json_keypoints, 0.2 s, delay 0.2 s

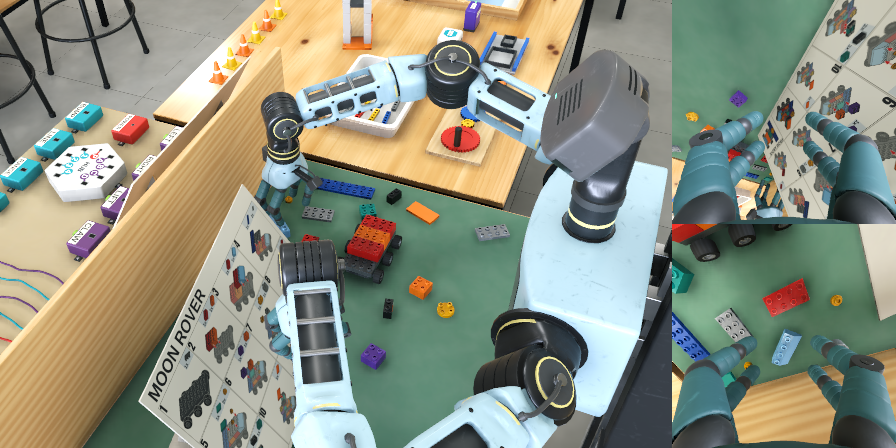R 601 -153 986, 5 -2 -100, 33 95 0, 55, tips 18 -36 131, 19 36 131, -19 35 131, -19 -36 131. L 390 188 1094, 16 -20 -97, 79 61 0, 43, tips 19 30 131, 19 -29 131, -19 -30 131, -19 30 131. Base. Camera 72 757 1973, 30 -64 -71, -92 -40 -3
{"right": {"points": [594.5, -150.5, 1106.1, 588.7, -188.1, 986.3, 613.2, -117.2, 986.3], "thumb": [18.2, -35.6, 130.9], "index": [18.6, 35.6, 131.4], "middle": [-18.6, 35.1, 131.3], "ring": [-18.6, -35.7, 131.0]}, "left": {"points": [371.4, 212.6, 1209.7, 415.3, 207.7, 1093.7, 365.4, 169.1, 1093.7], "thumb": [18.8, 29.8, 130.9], "index": [18.6, -29.4, 131.2], "middle": [-18.6, -29.9, 131.0], "ring": [-18.6, 30.2, 131.2]}, "base": [0.0, 0.0, 0.000]}

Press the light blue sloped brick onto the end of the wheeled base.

{"right": {"points": [609.8, -145.4, 1068.4, 598.5, -182.1, 948.7, 636.0, -116.8, 948.8], "thumb": [18.2, -35.5, 131.6], "index": [18.6, 36.0, 131.5], "middle": [-18.6, 35.5, 131.3], "ring": [-18.6, -35.6, 131.3]}, "left": {"points": [371.4, 213.3, 1209.6, 415.4, 208.3, 1093.6, 365.2, 169.5, 1093.6], "thumb": [18.8, 30.0, 130.9], "index": [18.6, -29.2, 131.1], "middle": [-18.6, -29.3, 131.1], "ring": [-18.6, 30.5, 131.3]}, "base": [0.0, -0.2, 0.000]}
